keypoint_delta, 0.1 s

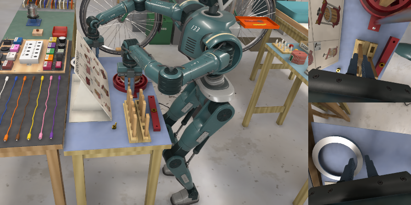R -281 827 1551, 0 100 0, 86 0 50, 28. L -49 754 1140, 0 100 0, 98 0 18, 12. Base. Camera 872, 6 59 81, 100 -9 0

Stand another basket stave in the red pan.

R500500500 L500500500488500498511500502 B500500500
